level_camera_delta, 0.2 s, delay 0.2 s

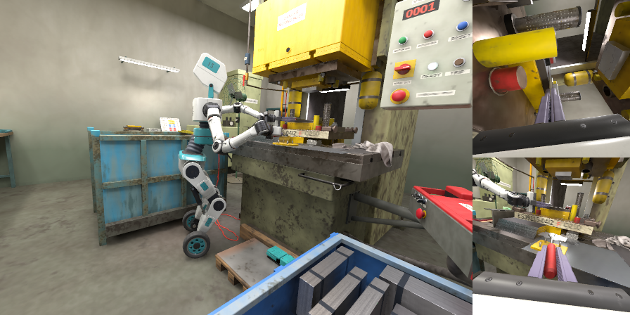R 264 36 1238, 52 14 85, 85 0 -52, 23. L 483 -79 1704, 99 1 11, 1 -100 -1, 2. Base. Camera 890, 1 16 99, 100 -4 0

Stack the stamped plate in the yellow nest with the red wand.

R500499500501500499477 L503502502499500499498 B500500500
